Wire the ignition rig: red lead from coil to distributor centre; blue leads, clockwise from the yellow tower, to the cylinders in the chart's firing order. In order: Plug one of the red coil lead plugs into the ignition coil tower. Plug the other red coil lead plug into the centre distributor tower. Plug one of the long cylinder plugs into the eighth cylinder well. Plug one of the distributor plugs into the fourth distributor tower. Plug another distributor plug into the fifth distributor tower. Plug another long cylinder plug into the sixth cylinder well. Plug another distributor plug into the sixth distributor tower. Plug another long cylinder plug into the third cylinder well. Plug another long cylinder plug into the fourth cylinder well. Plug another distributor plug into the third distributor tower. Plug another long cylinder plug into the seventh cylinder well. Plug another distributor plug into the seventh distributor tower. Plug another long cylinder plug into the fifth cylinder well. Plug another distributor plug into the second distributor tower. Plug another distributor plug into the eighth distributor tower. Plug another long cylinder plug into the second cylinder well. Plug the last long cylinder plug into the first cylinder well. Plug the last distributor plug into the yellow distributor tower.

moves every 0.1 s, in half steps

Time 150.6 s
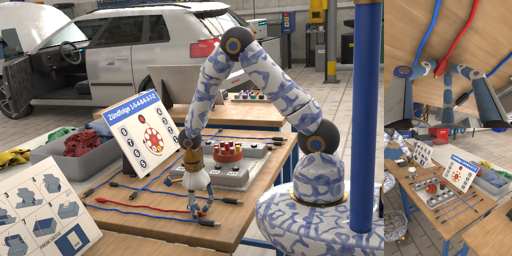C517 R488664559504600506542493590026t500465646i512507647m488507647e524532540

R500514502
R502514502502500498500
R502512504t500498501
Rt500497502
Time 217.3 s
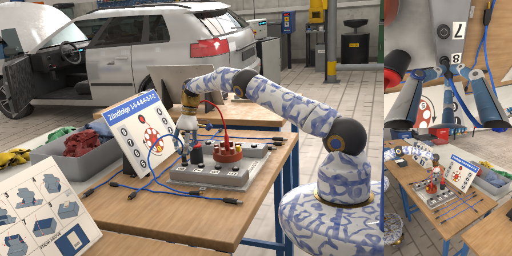C517 R478640631480597488420476444011t500488646i511506647m487508647e534567571

R502498496506500506500
R502502496506500504500t500519489i476487483m526484482
R502506498t500522487i474486479m529483478
R500510500t500524485i471484477m532481475
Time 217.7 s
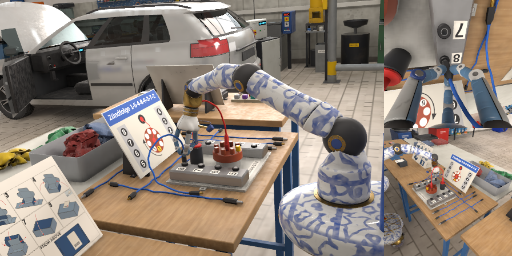C517 R478641631477597492421476443011t500488646i510506646m487509647e534562568

R500514500t500525484i471483475m533480473
R500518498
R500522498t500524485
R500526500i472483477
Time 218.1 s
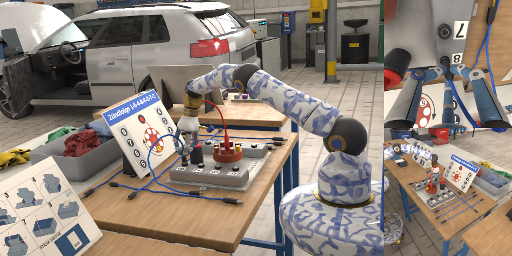C517 R478641631476597492421476443010t500489645i510507646m487509647e534563568

R500528500i471482476m532480474
hold
hold
hold
R500512498t500515492i481488487m521487487
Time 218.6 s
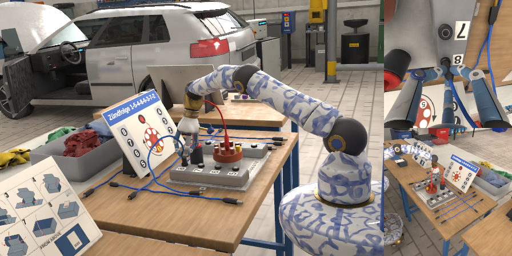C517 R478642631476597492421476443010t500489645i510507646m487509647e534563569

R500508498t500503499i496498499m504497499
R500502498t500499500i501500500m499500500
R500496498t500499500i501501500m499501500
R506490502t500498499i501501499m499501499
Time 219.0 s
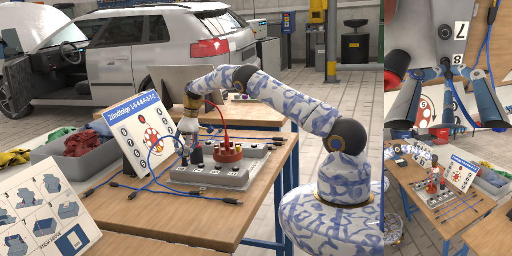C517 R478642631477597491421476443015t500487646i512508647m484510648e534563568

R514478507t500498499i502501499m499501499e500494498
R525458511t500492500i507504500m495502499
R531438512500504500500t500486501i514507500m490504498
R528414508498520500500t500487501i512506500m491504499
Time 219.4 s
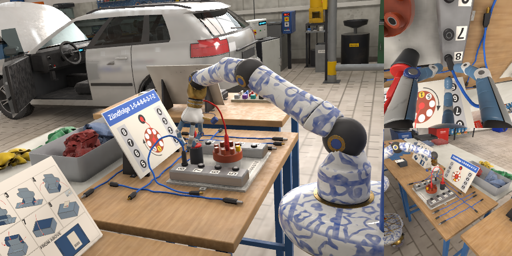C517 R484631633476597492419476446033t500477646i520513646m478513646e536559568

R516400497498540500500i508503501m494502500
R506410470500558496500m499500501
R499434444500572494500
R498456430498578494500
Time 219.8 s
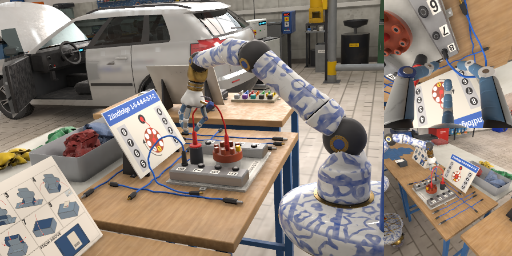C517 R485614625477597503403478488042t500471646i525515647m475514647e538544555

R502474426496580494500
R502490426496580496500e489464409
R500504428496580496500
R500520432494578494500
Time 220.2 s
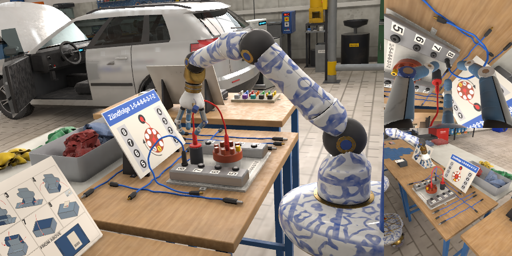C517 R485613610484598512413480546042t500471646i525514647m475514647e537535536

R501534440492578496500
R501548450492580498500
R500558458492580498500e460528458
R500568468492578500500
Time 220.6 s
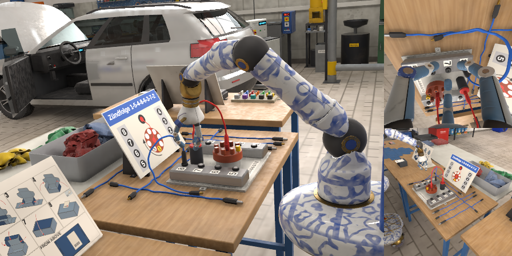C517 R486624600493599514454485588042t500471646i525514647m475514647e531538525

R499576474492578502500
R501586480494580502500
R501596484494576504500
R499600488496556504500e458556498
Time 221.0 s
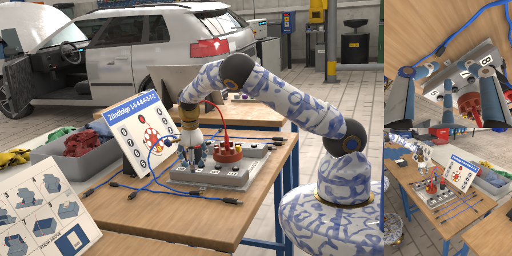C517 R486641596498599511504489599042t500471646i525514647m475514647e522548521

R498598494498534502500e464554502
R498574496500516502500e476540507
R500546500
R500520500500500502500
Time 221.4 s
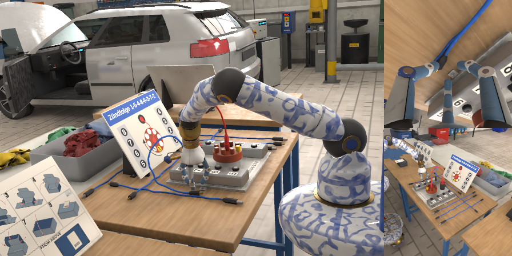C517 R485658595499599510520490597042t500471646i525514647m475514647e516557522

R500506500
hold
hold
Rt500486501i491495500m508495500
Rt500485500i492496501m507496501
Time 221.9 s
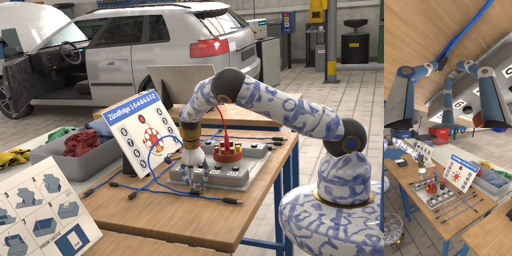C517 R485658595499599510520490598041t500465647i522513647m478513647e516557523

Ri492496501m508496501
Ri491495499m509495499
Rt500499500
hold
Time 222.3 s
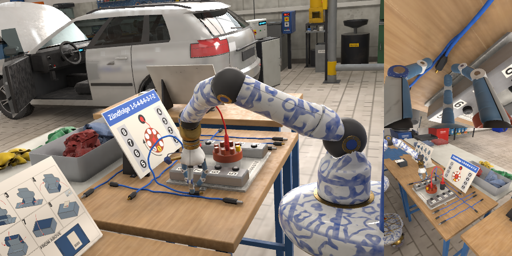C517 R485658595499599510520490598034t500457646i514508647m486508647e516557523

hold
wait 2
R500502500
R500506500
R502508502
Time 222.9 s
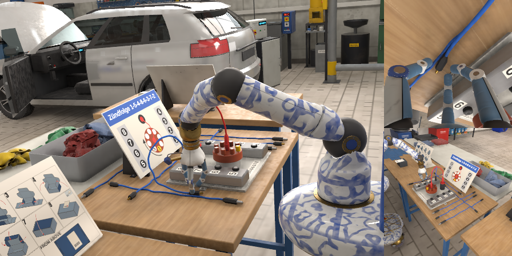C517 R485659595499599510520490598031t500457647i512507647m488507647e516557523

R502510502
R500510502
R500510500
R500512500
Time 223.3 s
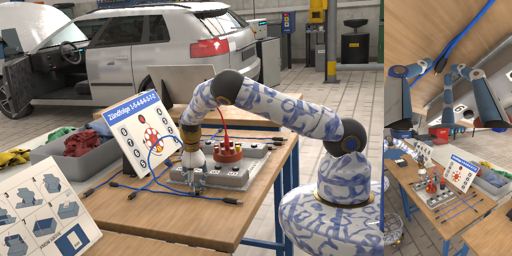C517 R485661595499599510520490597031t500457647i512507647m488507647e515558524

R500512500
R500510502
R500510502
R500512502
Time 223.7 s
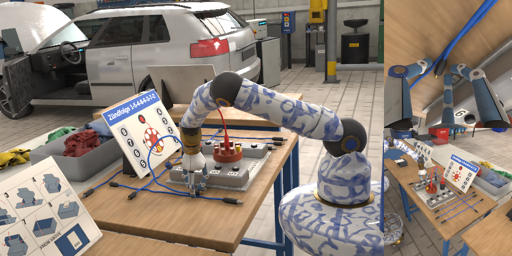C517 R485663595499599510520490598031t500457647i512507647m488507647e514560524

R500512502
R500500500
hold
Rt500500501
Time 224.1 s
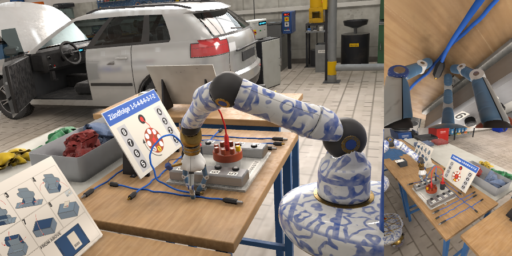C517 R485664595499599510520491598031t500457646i512507647m488507647e514560525

hold
hold
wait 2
R500510500t500500499
R500516502
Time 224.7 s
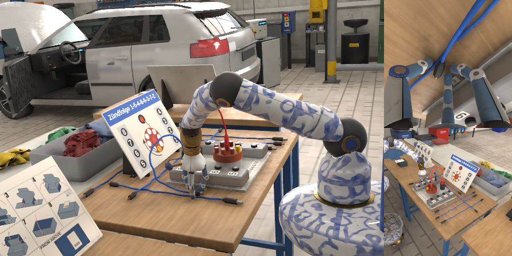C517 R485664595498600510520491598031t500458647i512507647m488507647e514560525

R502516502t500499499
R502514502502500498500
Rt500498502
Rt500498503
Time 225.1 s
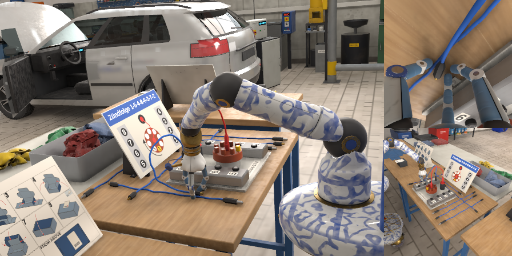C517 R485665595499600509520492598031t500458645i512507647m488507647e514560526

Rt500501502i498499500m502499500
Rt500503501i496497500m504497500
Rt500504501
Ri495497500m504497500
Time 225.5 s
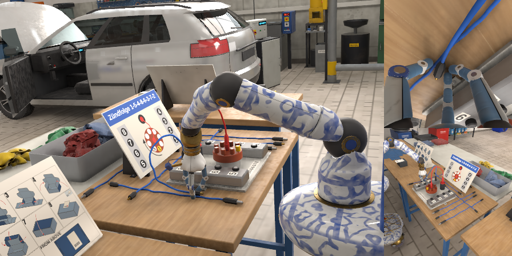C517 R485664595498600508520492598025t500459646i509505647m491505647e514560526

Rt500504501i495497500m505498500
Ri495498500m505498500
Rt500504500
R502514504i497499499
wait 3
Rt500502500i493497496m507497496
Rt500511498i483491489m517491489
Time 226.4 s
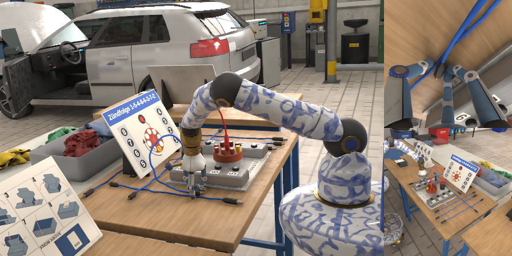C517 R485664595498600508520493598021t500459646i507503648m494503648e514560526

Rt500521494i473486478m527485478
Rt500529491i467484470m533483470
Ri466487471m533487471
Rt500514495i465490473m534489473
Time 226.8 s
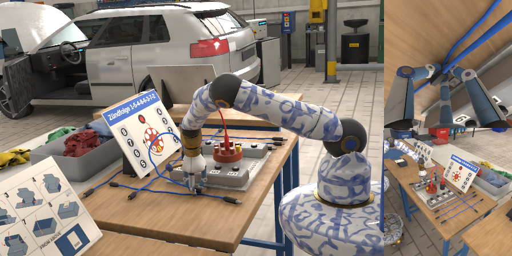C517 R486666596499600509520491598011t500477642i505493644m496493644e514561526

Rt500513495i465490473
hold
Rt500513494
Rt500514494m535491472
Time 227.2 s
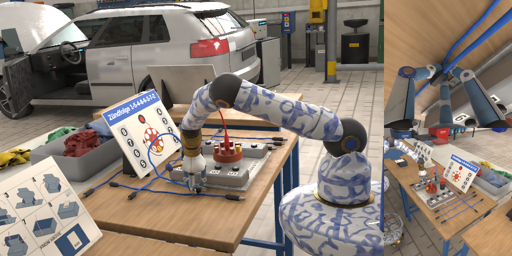C517 R485665596499599510520490598011t500478642i505492645m496492645e514561525

hold
hold
R500500500i465490471
Rt500514493
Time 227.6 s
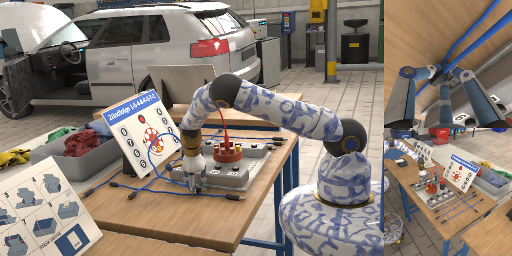C517 R485665596499599510520490598011t500478643i505492645m496492645e514561525

Rm535490471
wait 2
Rt500513494i468490474m531490474
Rt500506498i485499488m515499488
Rt500497503i509513500m490514500
Rt500493504i519519502m481519502
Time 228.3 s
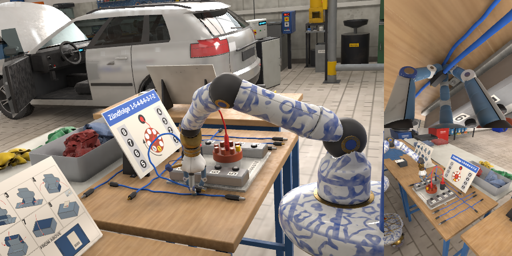C517 R485665596499599510520490598009t500479643i506495644m494495644e514561525

Rt500491505i523521502m478520502
Rt500491504i516514502m484513502
Rt500491503i507507500
Rt500491502
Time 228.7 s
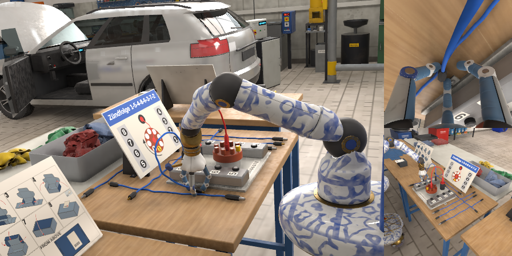C517 R486665596499599510520490598038t500475646i525514647m476512646e514560525

Rt500490503m498503501
R500504498m498504501
R500496496t500491503
R500484496t500491502m497504501
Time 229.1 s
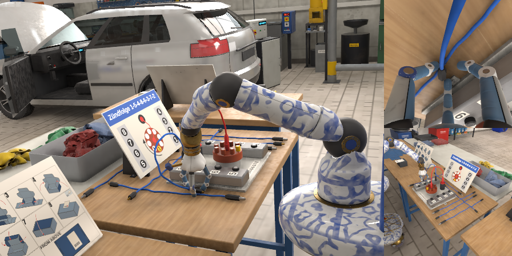C517 R486664596499599510520490598043t500469647i525514646m475514647e514560525

R500474496t500494501m499502500
R500472496t500503499m500499500
R500476498t500506498
R498482498
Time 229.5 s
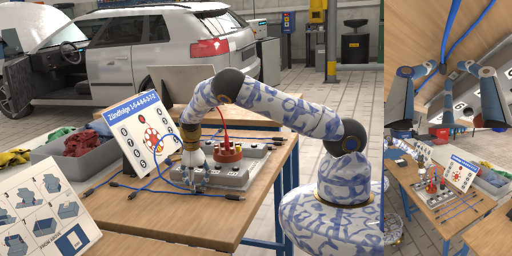C517 R486659595499599510520490598046t500466648i525514646m474516647e516557523

R500490500t500504499
R500496500
Rt500501500
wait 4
R500502502
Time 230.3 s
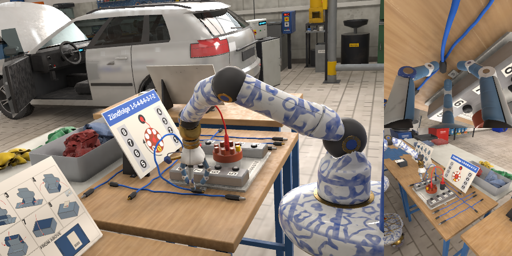C517 R485657595499599510520490598042t500471647i525514646m475515647e516556523

hold
hold
hold
R502488498
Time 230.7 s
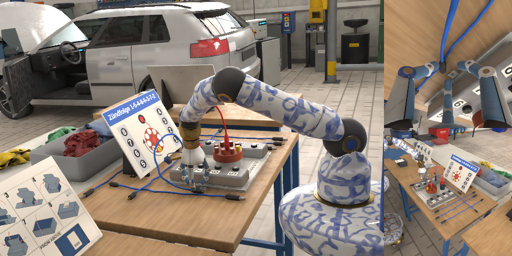C517 R485658595499599510520490598042t500471647i525514646m475515647e516556523

R502474498
R500454496
R500436494500496500500
R500424492500478498500
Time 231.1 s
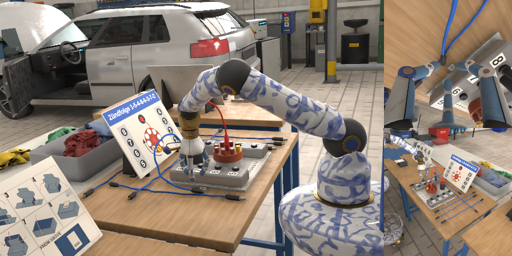C517 R486646594499599511516490598042t500471647i525514646m475515647e519551521

R502428496500458498500e528460496
R504480506500442496500e515480513
R501538512500438496500e500504532
R499572514498454498500e488524535
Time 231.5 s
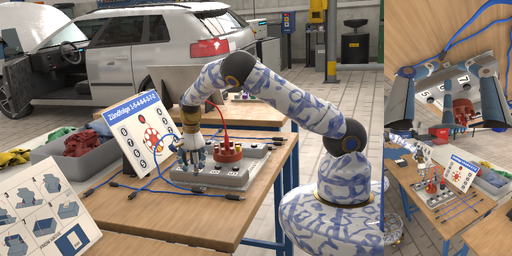C517 R486646595497599509476490596042t500471647i525514646m475515647e523547524

R500580508500476500500
R500564504500490500500
R500540502
R500518502
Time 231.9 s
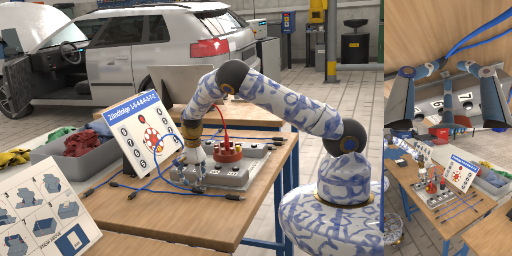C517 R486658596496600509468491594042t500471647i525514646m475515647e519553528

hold
hold
R502488498
R502474498
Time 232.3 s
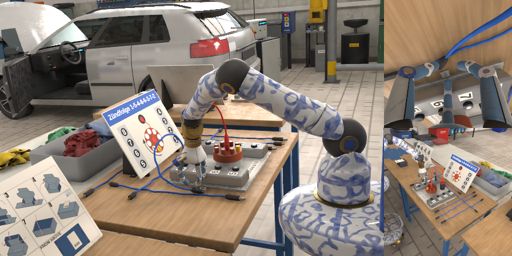C517 R486656596496600509468490594042t500471647i525514646m475515647e520552528

R502452494
R502434492500504500500
R502430492500524498500
R502436492498546498500
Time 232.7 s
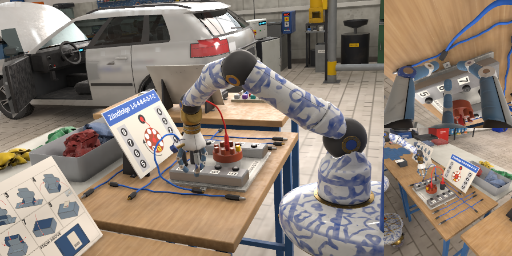C517 R486643594498600509480490598042t500471647i525515646m475515647e523546524

R501456486496560500500
R503480480494568500500e487512473
R503506480494570500500e479524477
R501526486494570500500e477530487
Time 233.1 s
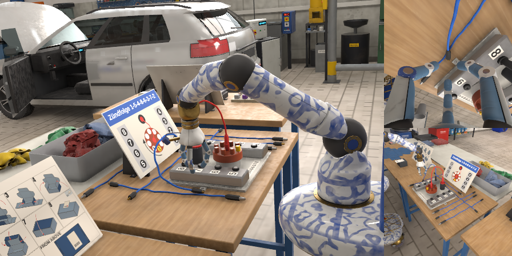C517 R487640591501600506531494595042t500471647i525515646m474515647e521548519

R502538494496570502500
R502546498496566502500
R502560500496550502500
R502570502498530502500
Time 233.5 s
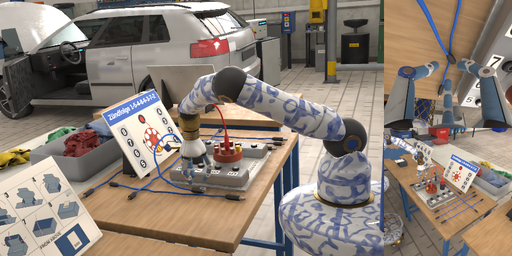C517 R487652590502600502568497574042t500471647i525515646m475515647e516556519

R502558502500512500500
R502538500
R500518500
R500506500
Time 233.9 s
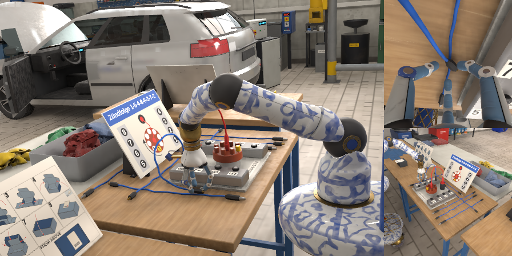C517 R487659590502600502570497572042t500471647i525515646m475515647e514560521

hold
hold
Rt500509500i506503500m509495500
Rt500512501m507496501
Rt500512500i505503500m507496501
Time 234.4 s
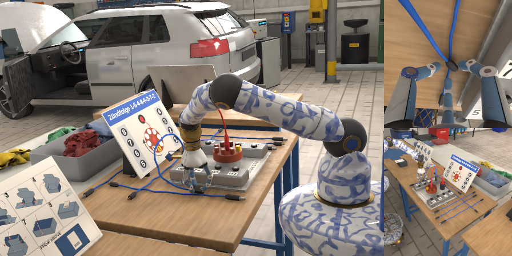C517 R487659590502600502569497572037t500478647i529516646m479512647e514560521

Rt500509500m509495499
hold
Rm506497499
hold
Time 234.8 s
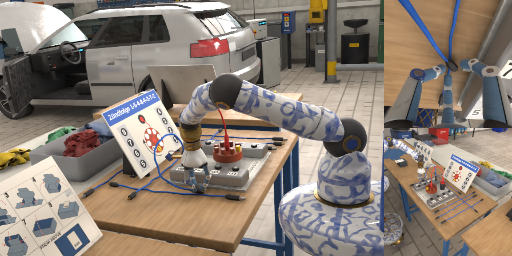C517 R487659590502600502569497572027t500486647i531518646m487507647e514560521

hold
hold
R502500500500500502500
R502502500498498506500
R504504500497496510500e506492506
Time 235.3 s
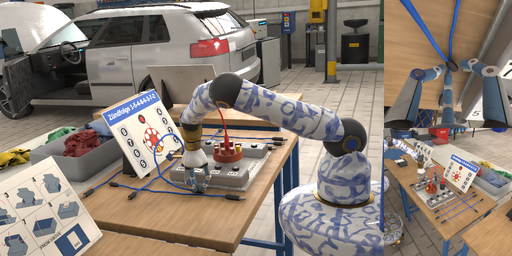C517 R488659590501600502569498572026t500487647i531518646m488507647e514559522

R504504500497494512500
R504504498495494514500
R506506498495494514500
R504510500495496510500
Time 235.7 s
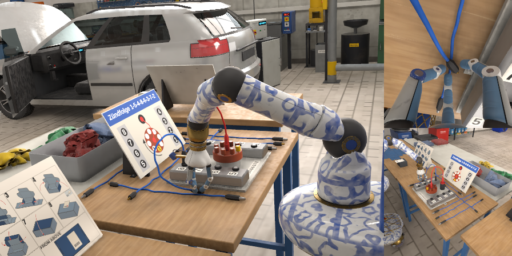C517 R488661590491600499566507575026t500487647i531518646m488507647e516556524

R500516500498498504500
R498514500
R498508500
hold
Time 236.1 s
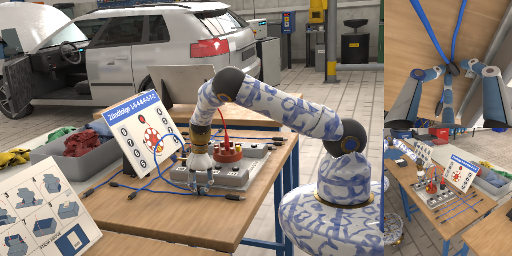C517 R488663590489599498565509576026t500487647i531518646m488507647e516557526

hold
Rt500503500i498499500m502499500
Rt500505500i496498500m504497500
Rt500505500
R500502500t500506500i496498500m505497500
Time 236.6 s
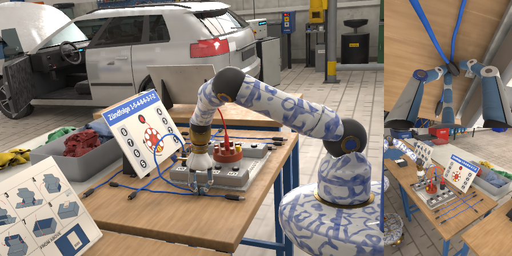C517 R488663590489599498565509576020t500491647i528516646m490505647e516557526

Rt500506500i496498500m505497500
Rt500506499i496498500m505497499
Rt500506499i496498500m506497499
Rt500506499i496498500m507496499
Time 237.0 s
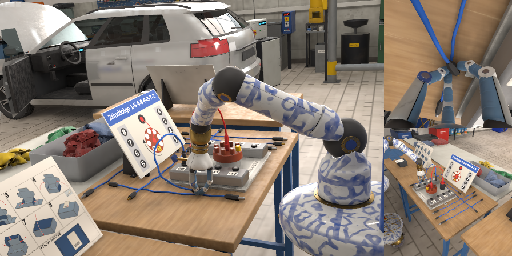C517 R488663590489599498565509576013t500495648i524514647m492505648e516557526

Rt500502499i500499500m504498498
Rt500512493i488493495m515491490
Rt500521486i477486488m525485480
Rt500527482i470482482m532481473
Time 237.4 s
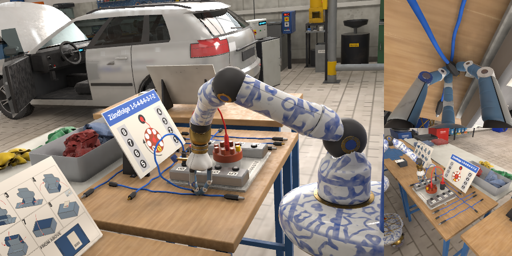C517 R488663590489599498565509576009t500496647i522513646m494505648e516557526

hold
hold
R500500502
R500492502
